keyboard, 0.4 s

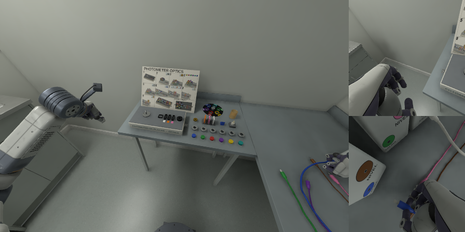R 735 544 265, 12 69 71, 12 70 -70, 0, tips 18 37 105, 18 60 107, 7 45 63, -10 43 56, -22 42 51. L -342 384 399, 22 96 20, 67 0 -75, 13, tips 17 -27 106, 17 -67 108, 7 -44 74, -10 -40 66, -21 -39 59. Base. Head 0 43. Camera 581, 0 68 73, 100 0 0

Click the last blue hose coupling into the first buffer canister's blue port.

R> d33 r1 w6 i1 q1 x1
